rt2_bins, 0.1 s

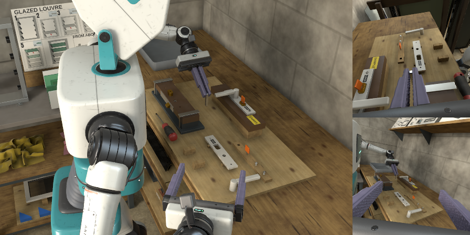R 266 -304 311, 42 91 -7, 91 -42 5, 128. L 420 303 157, 17 -80 -57, -98 -20 -1, 7. Base. Camera 48 -974 933, 16 81 -56, 98 -19 0

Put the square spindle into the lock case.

0 128 128 128 128 128 128 0 117 142 128 128 128 128 255 128 128 128
